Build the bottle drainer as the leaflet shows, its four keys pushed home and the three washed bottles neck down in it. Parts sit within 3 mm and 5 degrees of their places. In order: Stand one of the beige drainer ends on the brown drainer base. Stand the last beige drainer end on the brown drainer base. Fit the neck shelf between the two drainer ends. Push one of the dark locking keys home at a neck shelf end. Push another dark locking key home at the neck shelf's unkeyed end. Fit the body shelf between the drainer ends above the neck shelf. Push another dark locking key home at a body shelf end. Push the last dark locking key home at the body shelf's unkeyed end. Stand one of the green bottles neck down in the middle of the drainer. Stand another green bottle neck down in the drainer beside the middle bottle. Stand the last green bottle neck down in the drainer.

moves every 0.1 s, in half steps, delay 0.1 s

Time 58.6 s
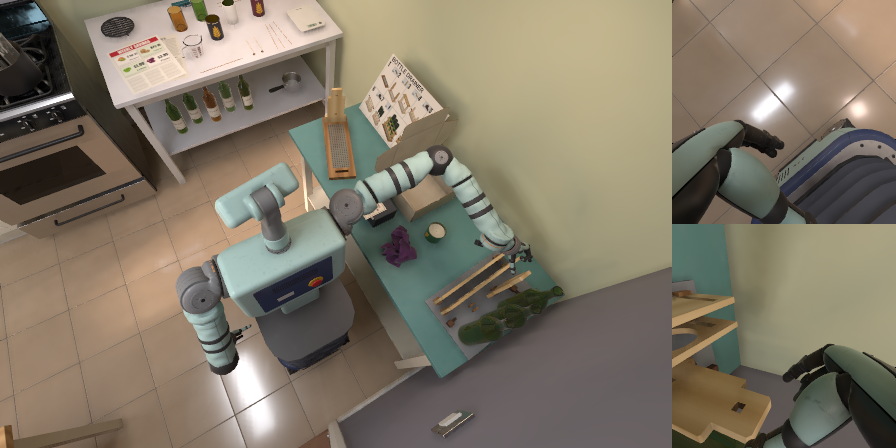C564 R656743338539571441583501556046t513499605i513579606m505537563e573687400 L402887300561562550556422529081t513510603i518411604m503410605e414776264

R497494502
R496494505
hold
hold
R499498498
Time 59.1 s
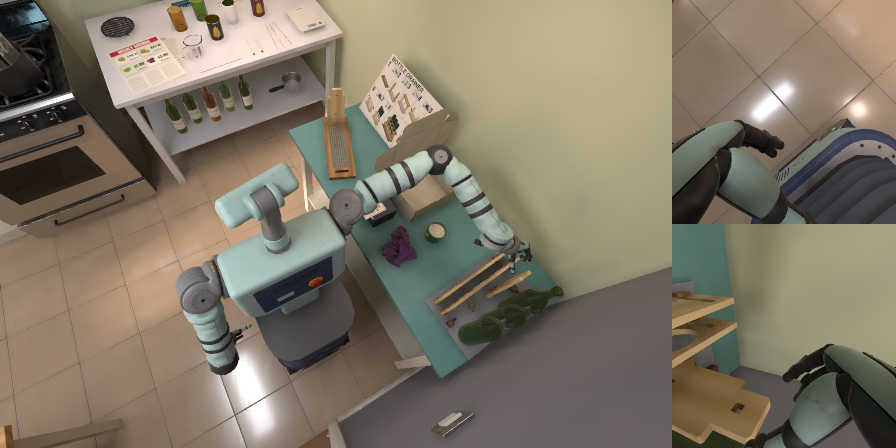C564 R655743339539571441583500555046t513499605i513579606m505537563e573687400 L402887300561562550556422529081t513510603i518411604m503410605e414776264

R505512488
R512526477501500497500
R513526474
R510520481
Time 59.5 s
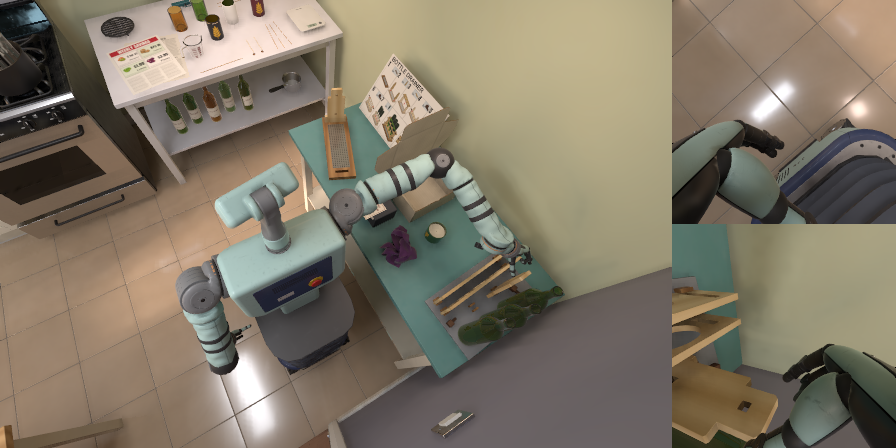C564 R658747336540571441583500555046t513499605i513579606m505537563e576689395 L402887300561562550556422529081t513510603i518411604m503410605e414776264

R506514485
R505510488
R502504495
hold
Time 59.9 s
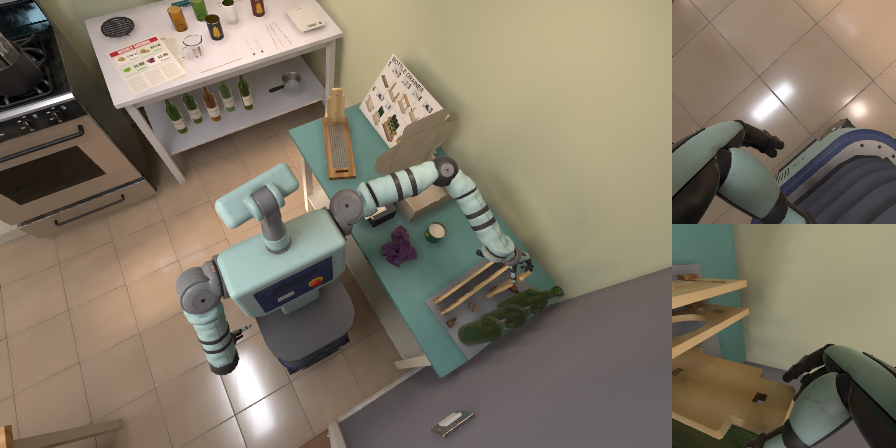C564 R660751332540571441583500555046t513499605i513579606m505537563e578690391 L402887300561562550556422529081t513510603i518411604m503410605e414776264

hold
Rt500502500i500498500
Rt500504500i500496500
hold
Rt500504500i500496500
Rt500504500i500496500
Ri500496500
Rt500503500i500496500
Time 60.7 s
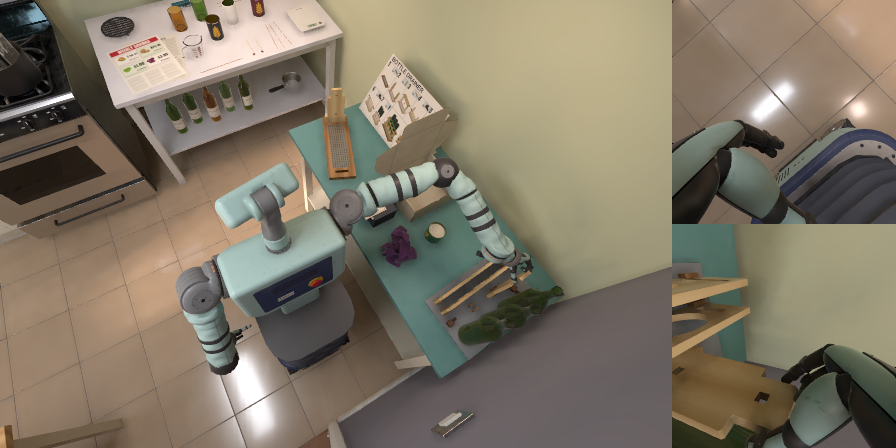C564 R660751332540570441583499555037t513505605i513572606m505537563e578690391 L402887300561562550556422529081t513510603i518411604m503410605e414776264

Rt500503500i500496500
Rt500503500i500496500
Rt500503500i500496500
Rt500503500i500496500
hold
Rt500510499i500489499m500500498
Rt501518498i501482497m500500497
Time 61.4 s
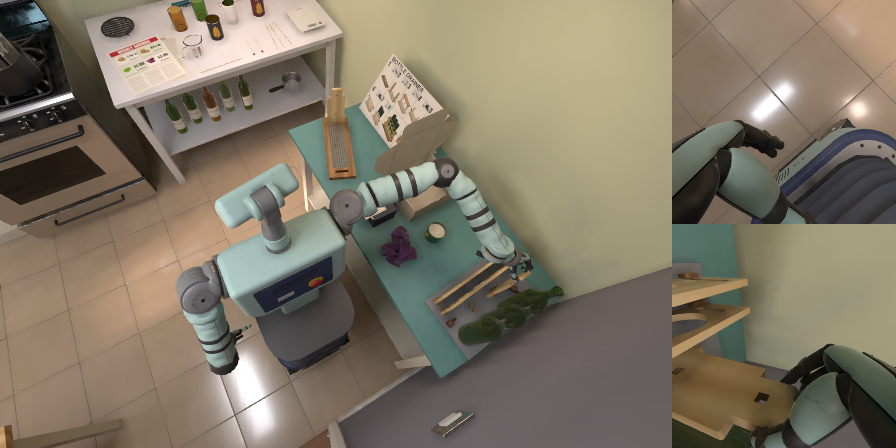C564 R660751332540570441583499555031t513509605i513568606m505537562e578690391 L402887300561562550556422529081t513510603i518411604m503410605e414776264

R497492499t501521497i502480496
R497480499t501522496i502478495m500500497
R497466502t501523496m500500497
R497450502
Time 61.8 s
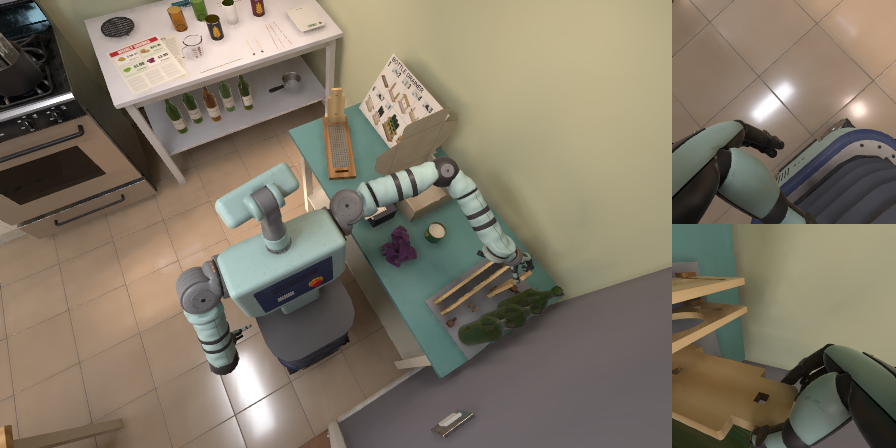C564 R660748332540570441583499555029t513510605i512566605m505537559e577690392 L402887300561562550556422529081t513510603i518411604m503410605e414776264

R497440502t501522496m500500497
R496442500
R497454499
R498474501m500500498
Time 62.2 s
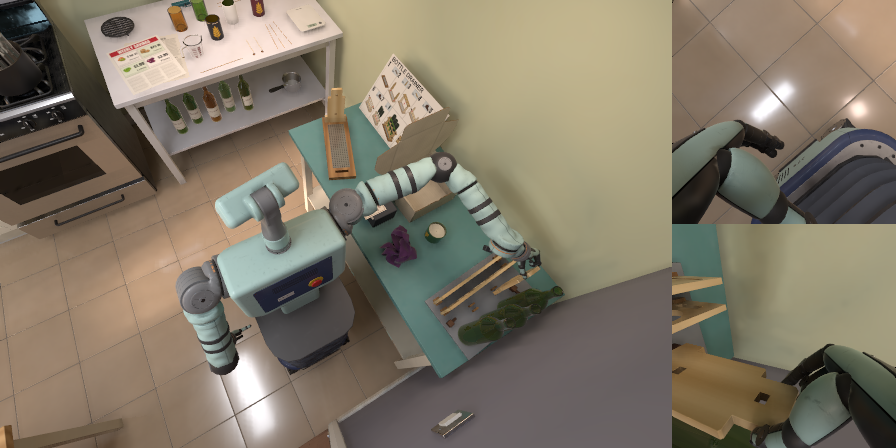C564 R660737332540571441583499555029t513510605i512566605m505537556e576688395 L402887300561562550556422529081t513510603i518411604m503410605e414776264

R498490501500500500500
hold
Rt500522496m500501498
R496494500
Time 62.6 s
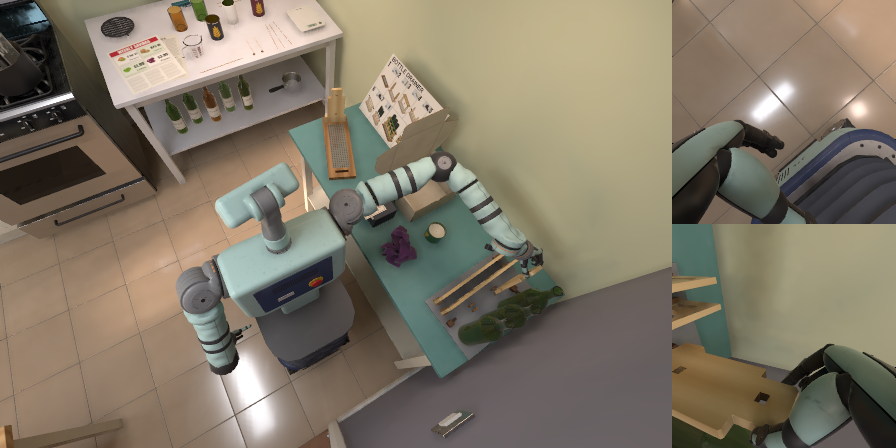C564 R660736332539571441583500555029t513510605i512566605m506537554e576688395 L402887300561562550556422529081t513510603i518411604m503410605e414776264

R494490501
R495484503
R493474504500502500500
R487462505
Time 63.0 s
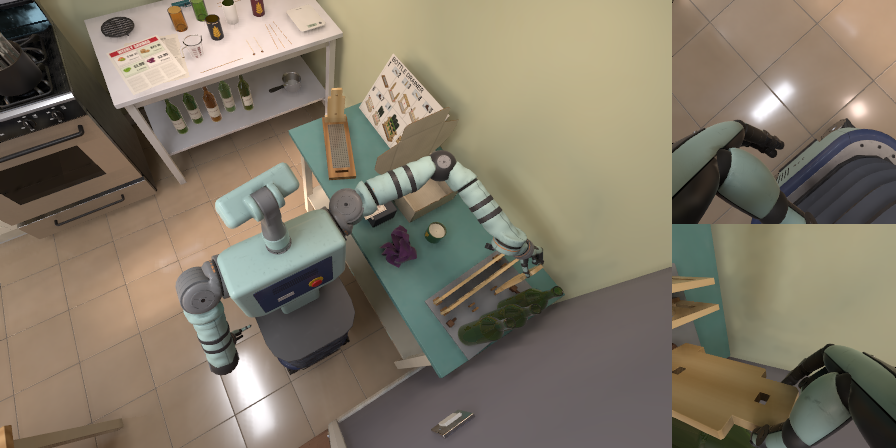C564 R659733333539571441584500555030t513510605i512566605m506538553e575687396 L402887300561562550556422529081t513510603i518411604m503410605e414776264

R479448512502504499500
R470436517501506497500
R457428522499506498500
R448422527500506500500
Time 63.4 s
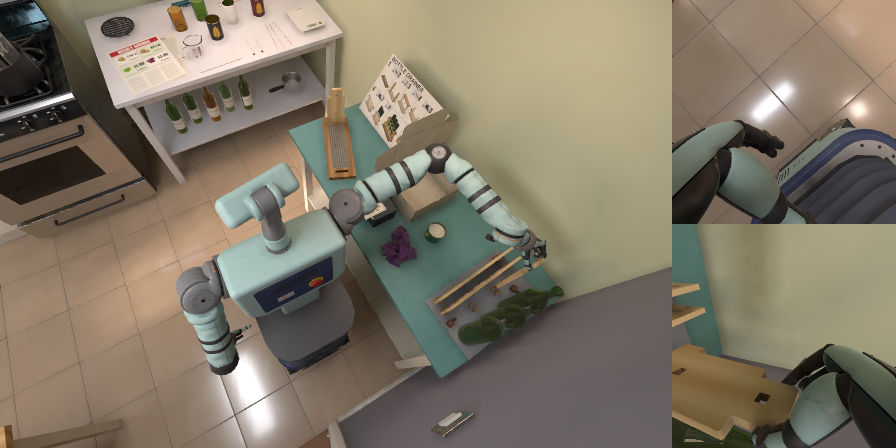C564 R653721336538570440585498552030t513510605i512566605m506538553e571685403 L402887300561562550556422529081t513510603i518411604m503410605e414776264

R441424533502506499500
R431428536500506500500
R424436540500506500500
R421442544500506500500
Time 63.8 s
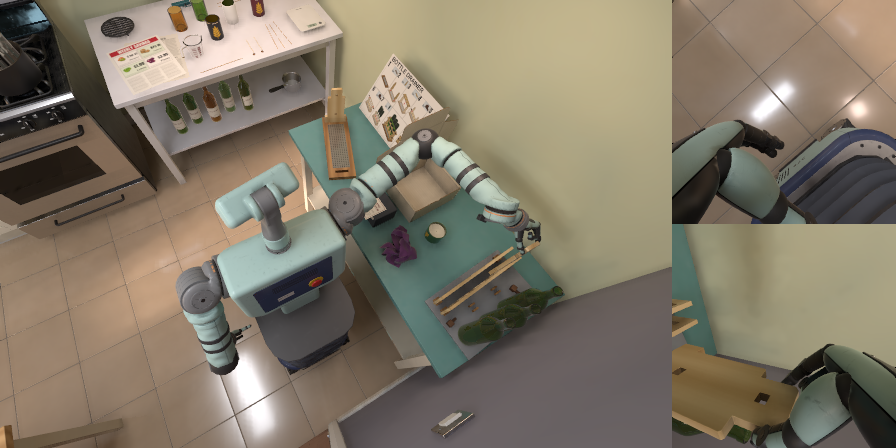C564 R639705344536570439587497548030t513510605i512566605m506538553e562683415 L402887300561562550556422529081t513510603i518411604m503410605e414776264

R418446546500506500500
R414452546500506500500
R412458547501506502500t499522496i503478495e442512551
R413460549501506502500
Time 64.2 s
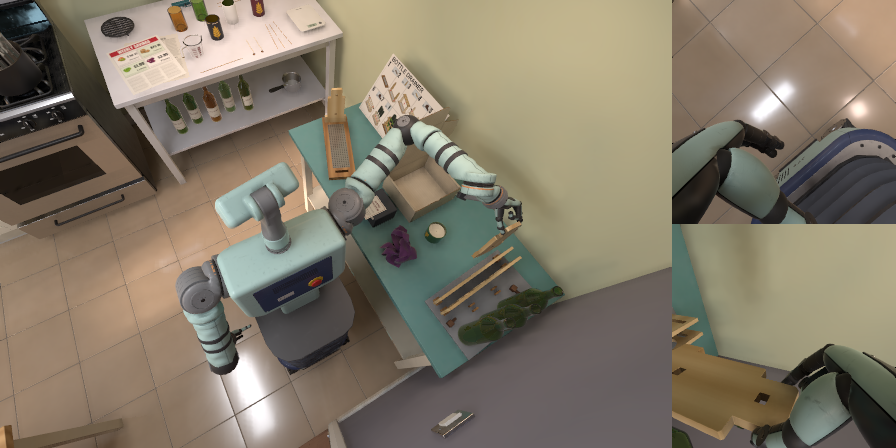C564 R620695354534570437589497545030t513510605i512566605m506538553e549685427 L402887300561562550556422529081t513510603i518411604m503410605e414776264

R413464549501506502500
R411468550501506502500
R410472553501506502500
R410474553500506500500
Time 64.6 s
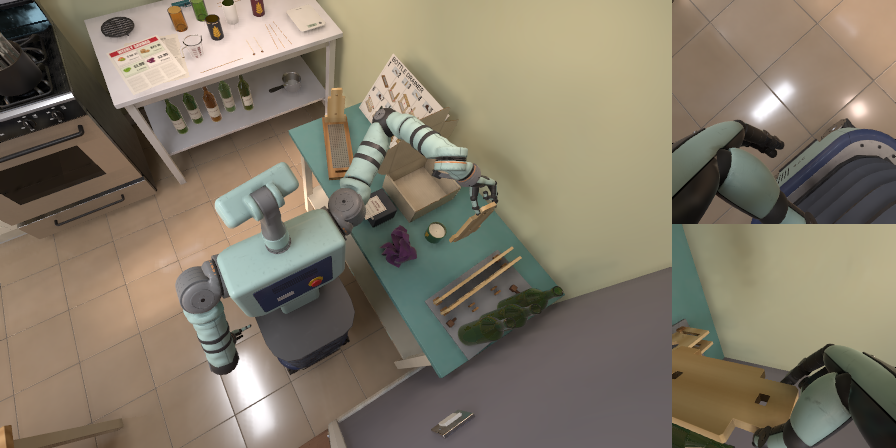C564 R601689366532570436591496541030t511510604i513566605m506538553e533689437 L402887300561562550556422529081t513510603i518411604m503410605e414776264

R410476553
R410480553501504502500
R411482554503506501500
R411484554501506502500t503522496e427542513
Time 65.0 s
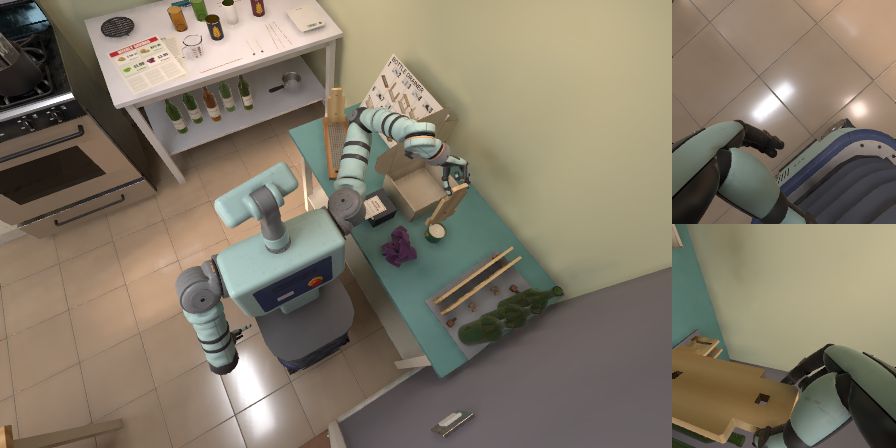C564 R581685378530570436592495538030t511510604i513566605m506538553e515697443 L402887300561562550556422529081t513510603i518411604m503410605e414776264

R411486554501506502500e429544508
R412490556501506502500e426546503
R413492558
R413494558501506502500
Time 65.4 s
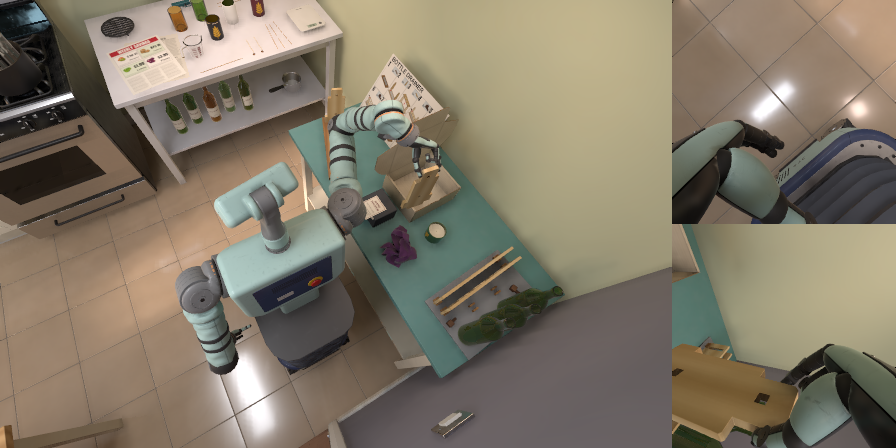C564 R563683389529570435593495536030t512510604i513566605m506538553e503705444 L402887300561562550556422529081t513510603i518411604m503410605e414776264

R413498558
R416500559500506500500
R417504560500506500500
R418506562501504502500
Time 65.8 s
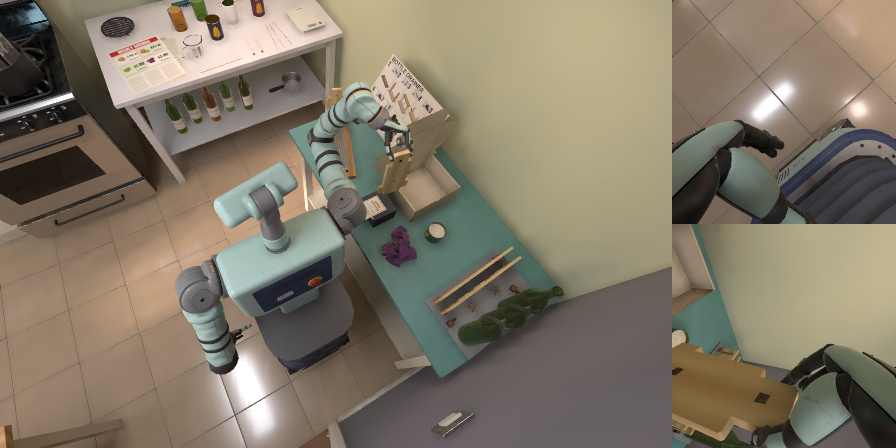C564 R544684403527570434595494532030t512510604i513566605m506538553e486715440 L402887300561562550556422529081t513510603i518411604m503410605e414776265

R421510563501504502500
R421514563501506502500e448530469
R422518565501506502500e458528471
R427524566501506502500
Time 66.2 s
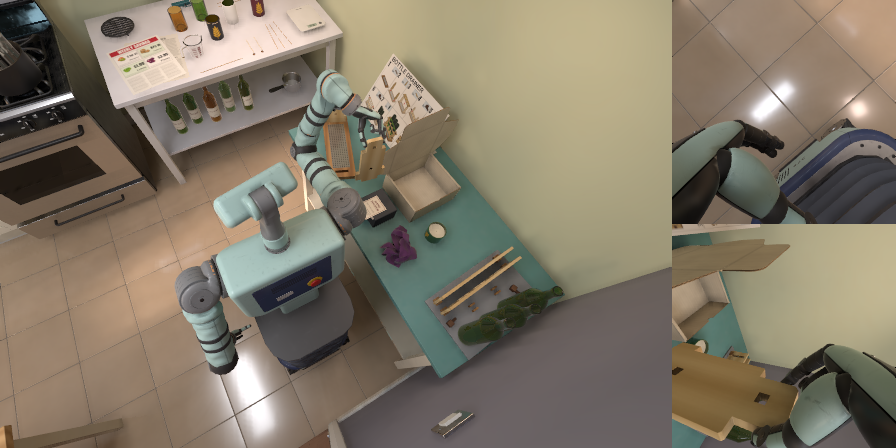C564 R523688419524570433596494528030t512510604i513566605m506538553e469725431 L402887300561562550555422529081t513510603i518411604m503410605e414776264

R432530568501506502500
R435534568502504499500
R440540568502504499500e460500465
R447548569503506501500e476502477
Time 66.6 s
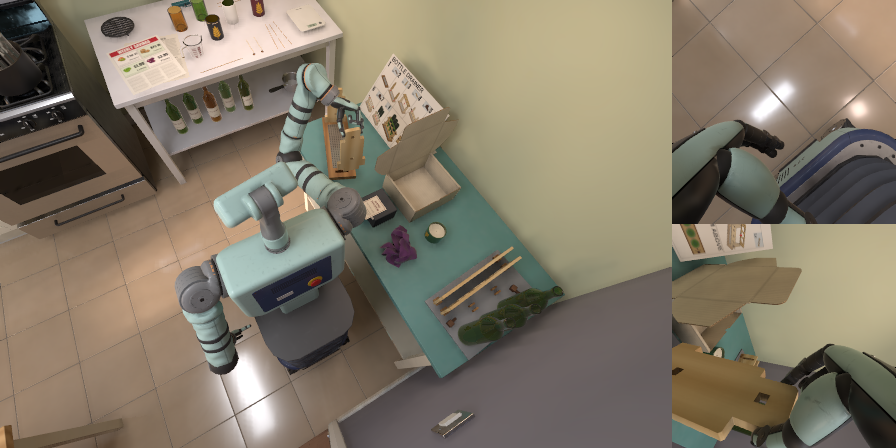C564 R508697434522570432597493524030t512510604i513566605m506538553e457726422 L402887300561562550555422529081t513510603i518411604m503410605e414775264

R457556570503506501500e484500484
R467564569501506502500e489498488
R479570565501506502500e495500496
R489576561503506501500e503504501
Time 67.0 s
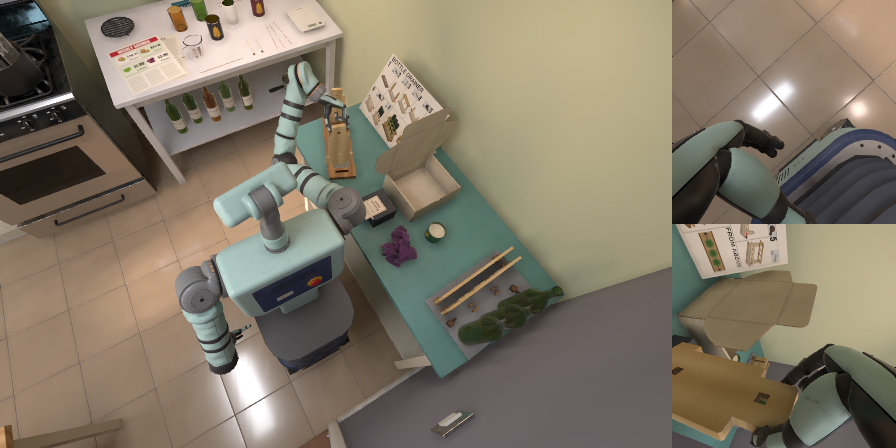C564 R500711449519569430598493519030t512510604i513566605m506538553e455726419 L402887300561562550555422529081t513510603i518411604m503410605e414776264

R501580555503504501500e508508507
R511580549503504501500e515512510
R519578542503504501500
R522574536501504502500
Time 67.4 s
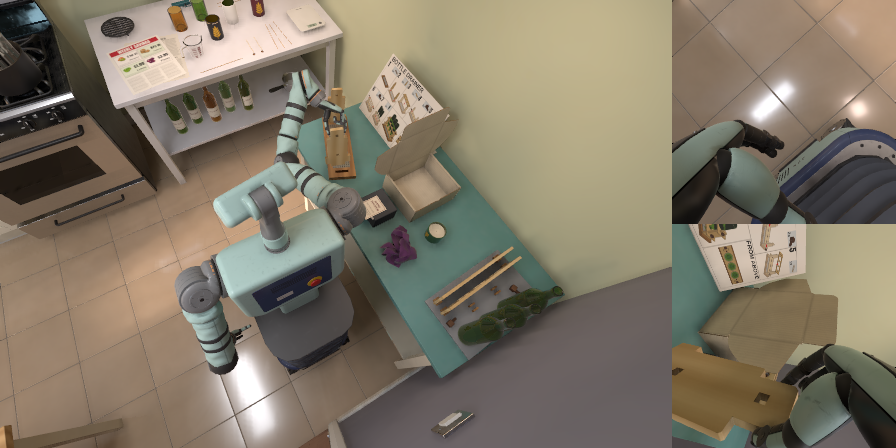C564 R501729461516570430599492515030t512510604i513566605m506538553e458729421 L402887300561562550555422529081t513510603i518411604m503410605e414775264

R522564527
R519552517503502501500
R512538509
R507526505
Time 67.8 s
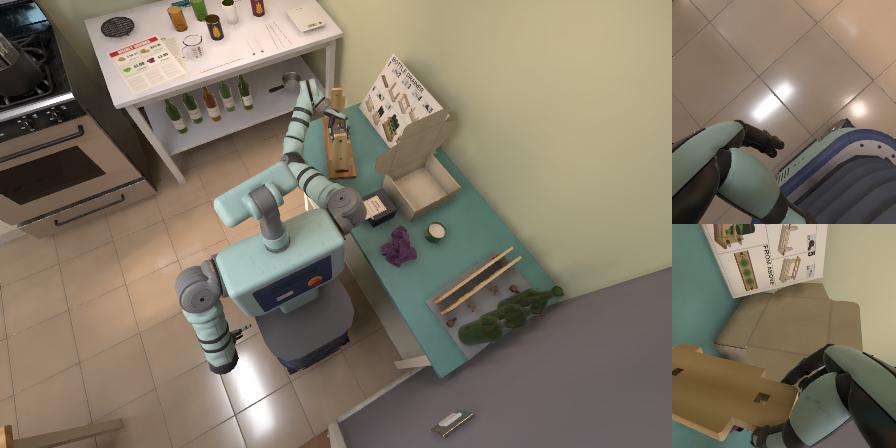C564 R505742465515570430599492513030t512510604i513566605m506538553e462733423 L402887300561562550555422529081t513510603i518411604m503410605e414775264

R505514502
R503506498
hold
hold
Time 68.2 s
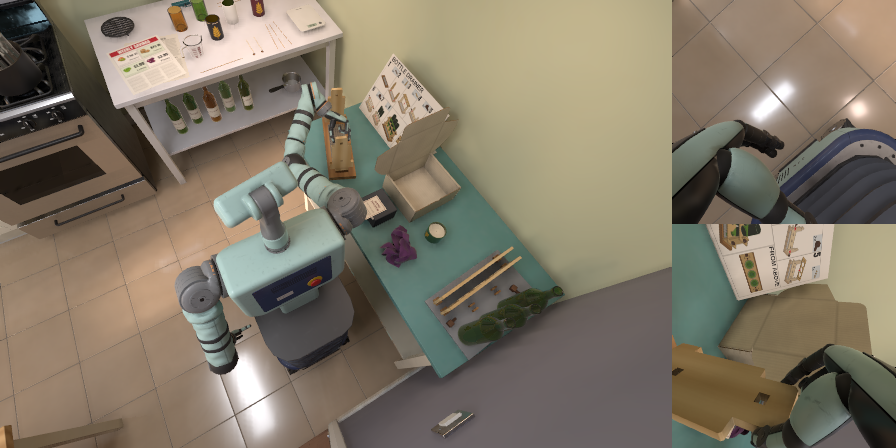C564 R505745466515570430599492513030t512510604i513566605m506538553e462734423 L402887300561562550555422529081t513510603i518411604m503410605e414775264

hold
hold
hold
R503498498
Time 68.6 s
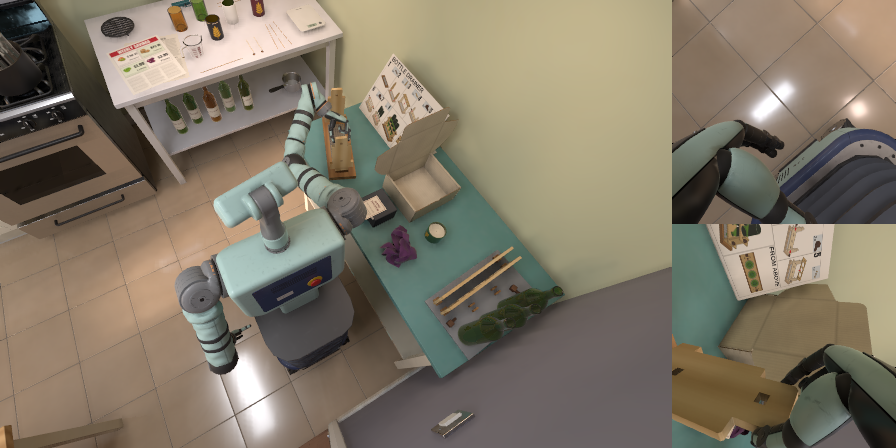C564 R505745466515570430599492513030t512510604i513566605m506538553e462734423 L402887300561562550555422529081t513510603i518411604m503410605e414775264

R505500497
R503498498
hold
hold
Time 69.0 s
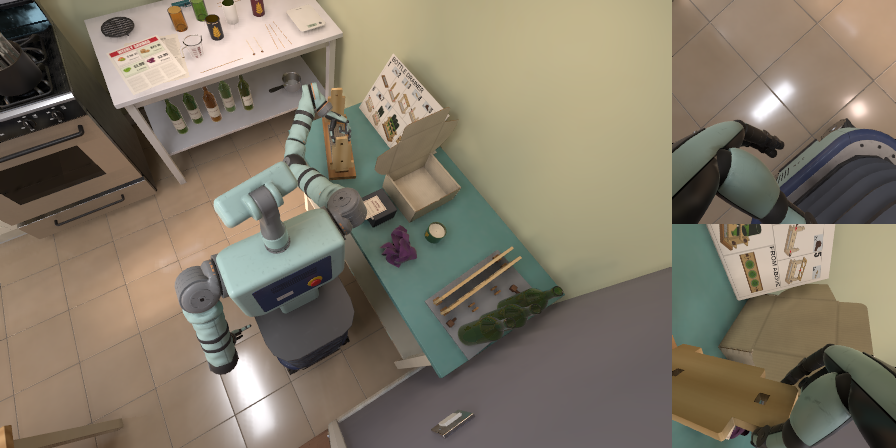C564 R506745465515570430599492513030t512510604i513566605m506538553e462734423 L402887300561562550555422529081t513510603i518411604m503410605e414775264

R501498497
hold
R502500499501502497500
R502502499
R502504499
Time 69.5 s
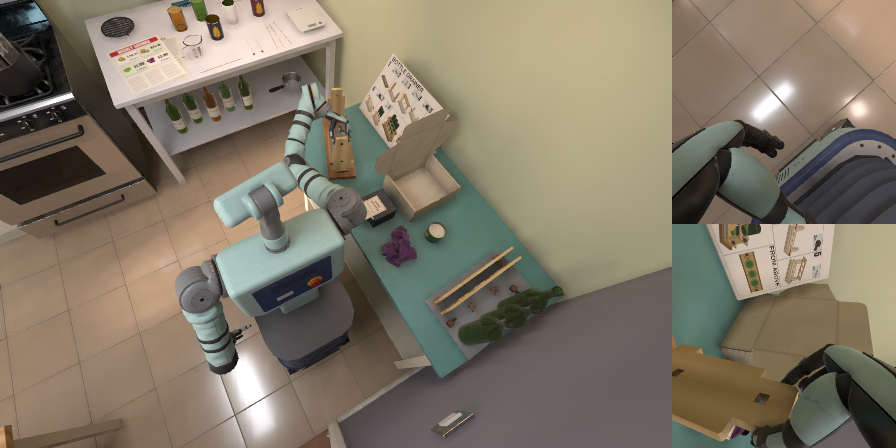C564 R506745465515570430599491512030t512510604i513566605m506538553e462735423 L402887300561562550555422529081t513510603i518411604m503410605e414775264

R502502499500502500500
R501500497
R501500497501500497500
hold
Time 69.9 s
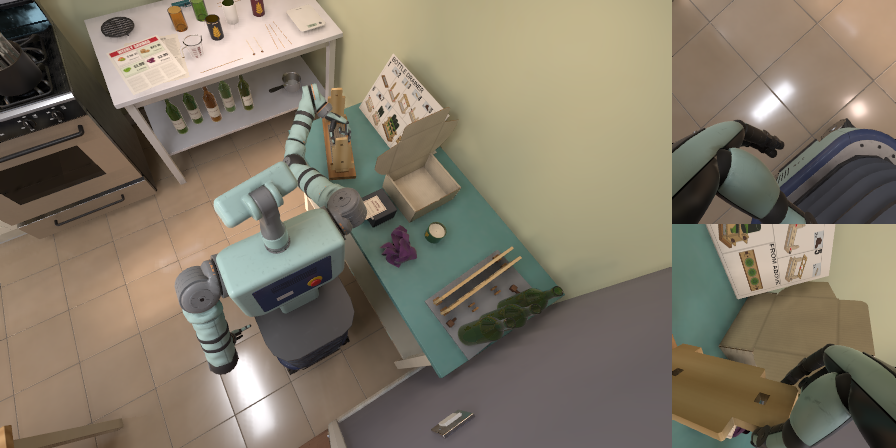C564 R506747465515570430599491512030t512510604i513566605m506538553e462735423 L402887300561562550555422529081t513510603i518411604m503410605e414775264

hold
R502496499
hold
hold
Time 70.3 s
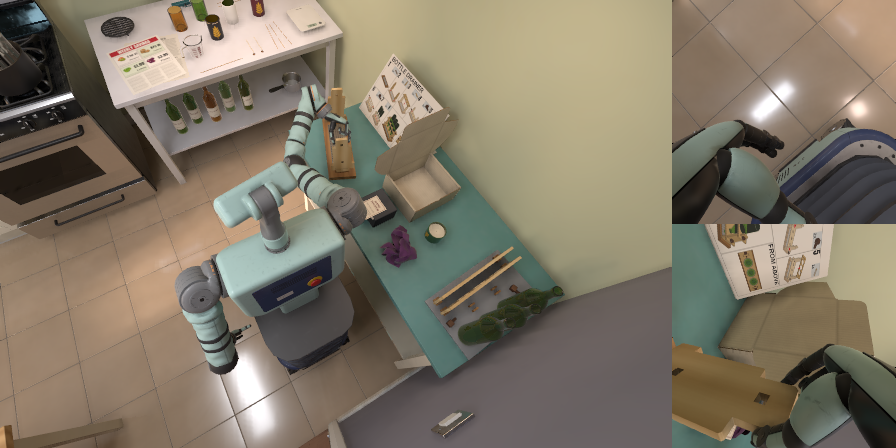C564 R506747466516570430599490512030t512510604i513566605m506538553e463735423 L402887300561562550555422529081t513510603i518411604m503410605e414775264

hold
hold
hold
hold
hold
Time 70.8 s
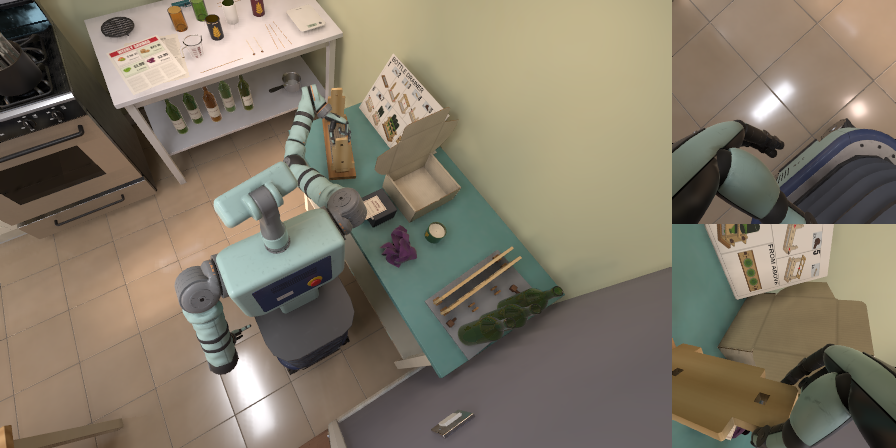C564 R506747466515570430599490512030t512510604i513566605m506538553e463735423 L402887300561562550555422529081t513510603i518411604m503410605e414775264

hold
R501500497
R501502497
R502504499
R502504499
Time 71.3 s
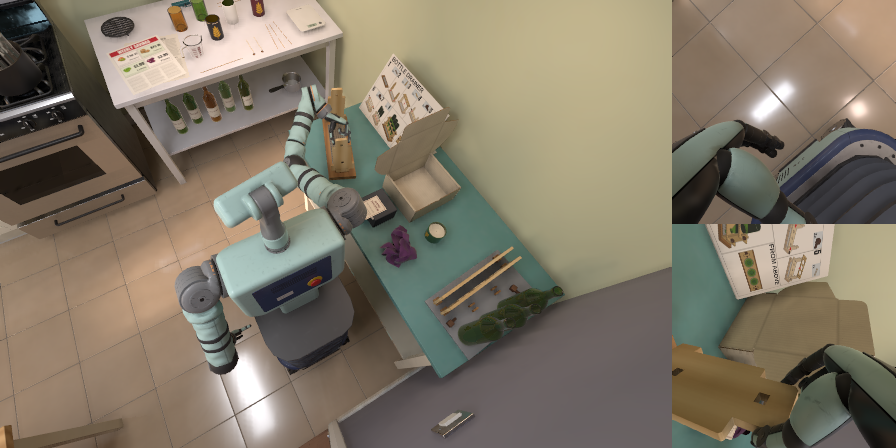C564 R505748465515570430599490512030t512510604i513566605m506538553e463735422 L402887300561562550555422529081t513510603i518411604m503410605e414775264

hold
hold
hold
R499498498501502502500
R496500497499502503500
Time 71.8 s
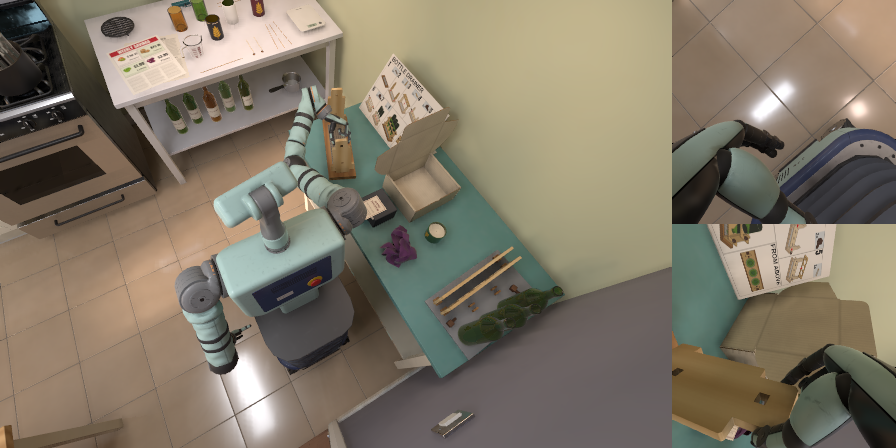C564 R505748465515570430599490512030t512510604i513566605m506538553e462735422 L402887300561562550555422529081t513510603i518411604m503410605e414775264

R502502499500500504500
R509502500501500506500
R513502499499500507500
R513504499498500505500
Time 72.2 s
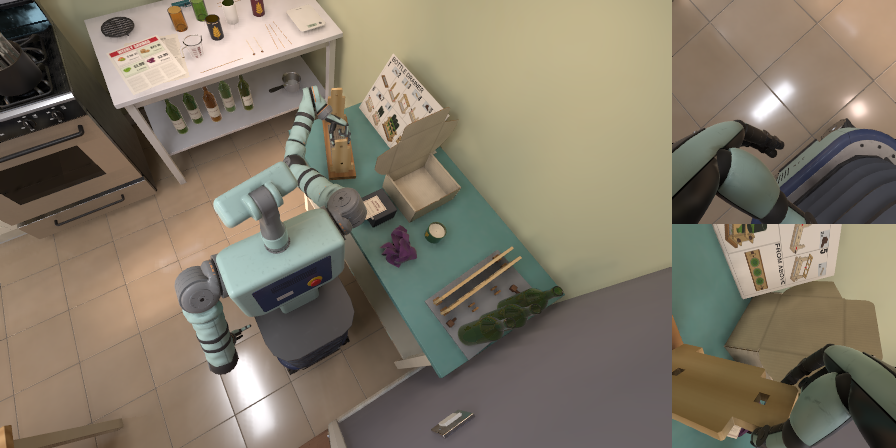C564 R506749466512571430599494511030t513510604i513566605m506538553e463735423 L402887300561562550555422529081t513510603i518411604m503410605e414775264

R511506499500500504500
R511508499500500504500e501498502
R511508499500500504500
R509506500500500504500
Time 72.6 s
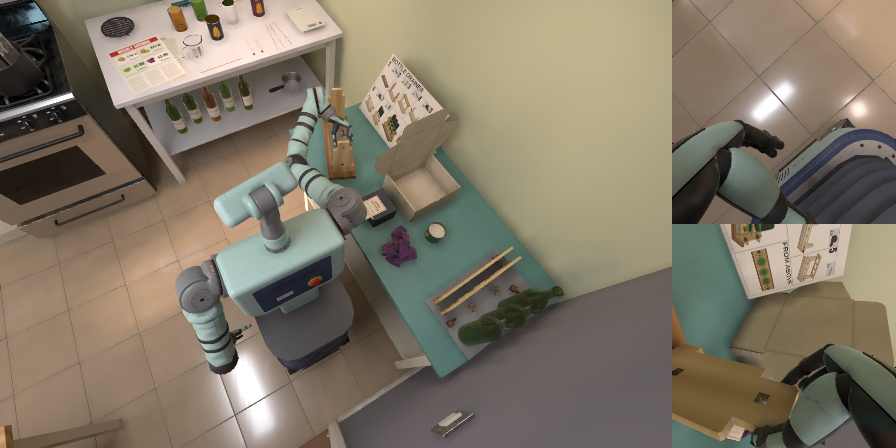C564 R508752466509571430599498511030t513510604i513566605m506538553e464735424 L402887300561562550555422529081t513510603i518411604m503410605e414775264

R506502499
hold
hold
Rt502517498i502484497
Rt501506500i501494500
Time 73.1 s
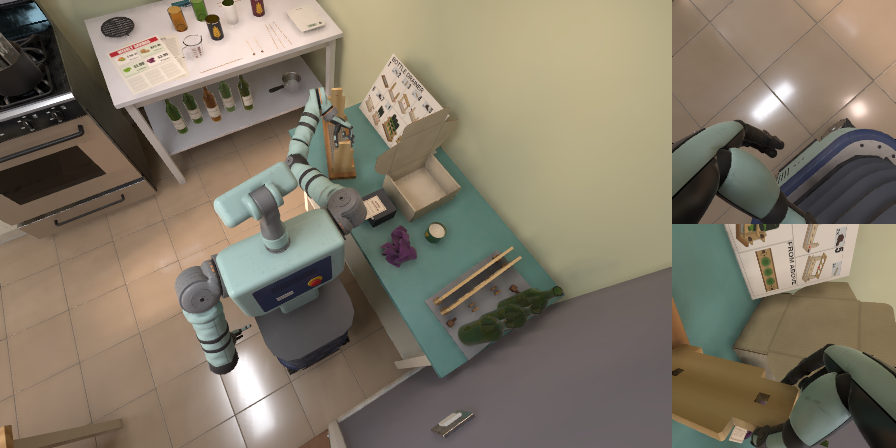C564 R509753466508571430599499511031t513509605i513568606m506538553e464736424 L402887300561562550555422529081t513510603i518411604m503410605e414775264

Rt500499500i500501500
Rt500499500
Rt500498500i500501500
Rt500498500i500502500
Rt500495500i500506500m500500501
Rt500491500i500511500m500499505
Rt500493500i500509500m500498506
Rt500496500i500505500m500499506
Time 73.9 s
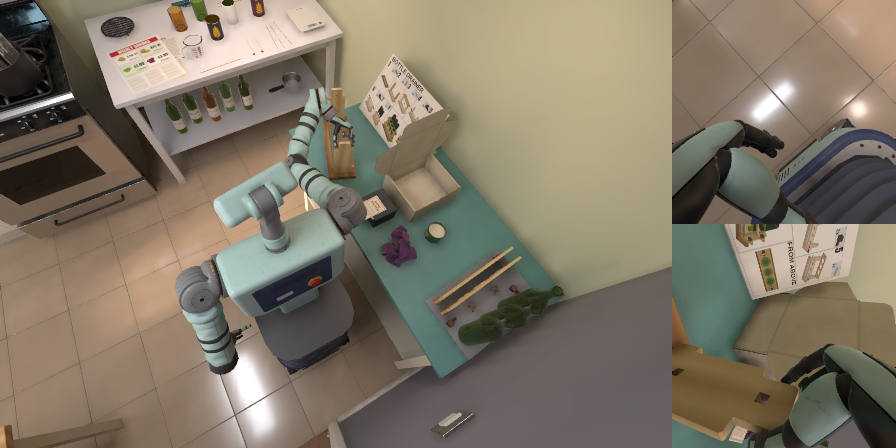C564 R509753466508571430599499511042t512502605i513577606m506537555e464736424 L402887300561562550555422529081t513510603i518411604m503410605e414775264

R502496499m500500505
R502484503
R500468509i500499500m500500503
R500460512
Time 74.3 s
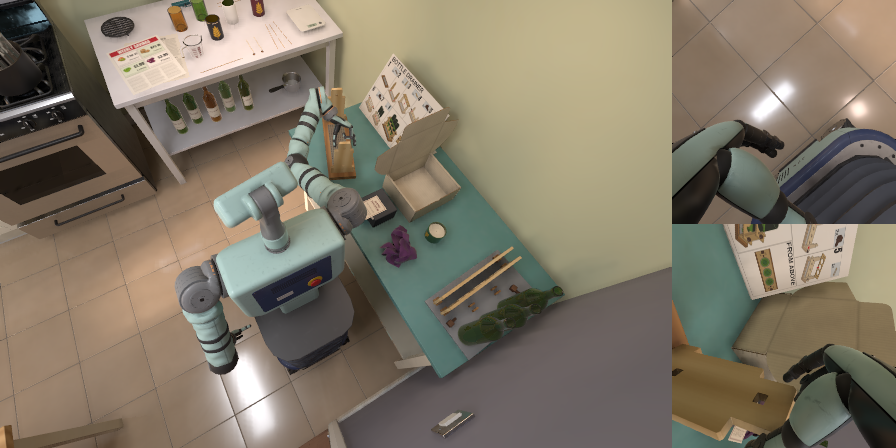C564 R509750467508571430599499511046t512500605i513579606m506537561e465733425 L402887300561562550555422529081t513510603i518411604m503410605e414775264

R500460512
R500464509
R499472503
R502484499
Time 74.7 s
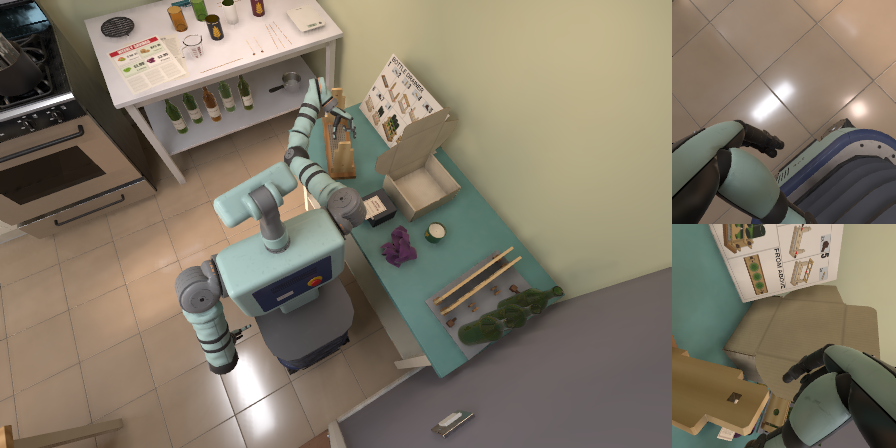C564 R509743469508571430599499511045t512500605i513578606m505536562e465728427 L402887300561562550555422529081t513510603i518411604m503410605e414775264

hold
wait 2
Ri500501500
Rt500498500i501504500m499501510
Rt500494500i503507500m498508527
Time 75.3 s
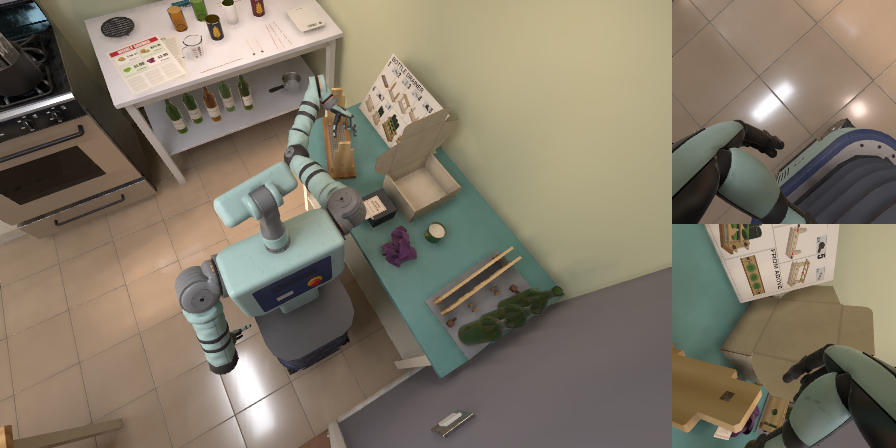C564 R509742469508571430599499511046t512499605i513580606m505536564e465727428 L402887300561562550555422529081t513510603i518411604m503410605e414775264

Rt500491499i505509499m498532540
Rt500492499i504507499m499551533
Rm500546517
Rm501525503
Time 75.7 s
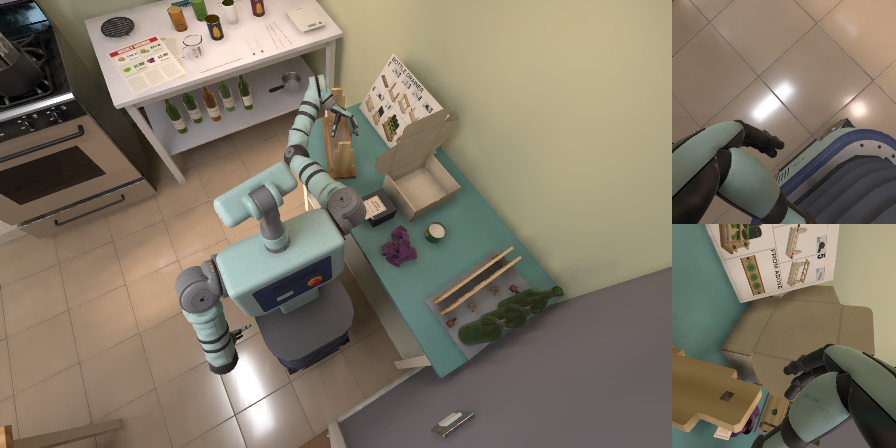C564 R509742469508571430599499511080t512491604i517588605m503579606e465727428 L402887300561562550555422529081t513510603i518411604m503410605e414775264

Rm500511499
hold
hold
R503494505503496505500
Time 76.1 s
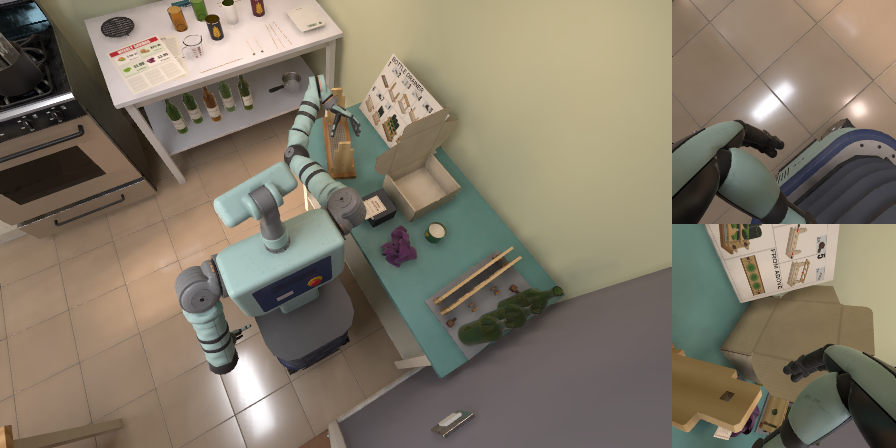C564 R509742469508571430599499511081t512490603i517588605m503589605e465727428 L402887300561562550555422529081t513510603i518411604m503410605e414775264

R506488519512490516500e500476509
R511480540521484529500e504454516
R516464562530474538500e514440522
R525444582542462543500e520426523
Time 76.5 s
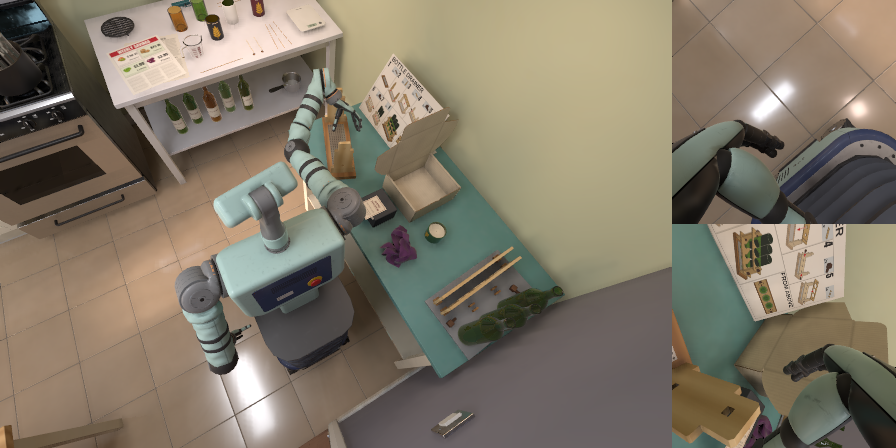C564 R510738479501581441595517525081t512490603i518588605m503590605e467718431 L402887300561562550555422529081t513510603i518411604m503410605e414775264

R534420598555450540500e523412521
R546394607564444533500e529400516
R560366604571444520500e538398511
R575348593576448505500e544402505
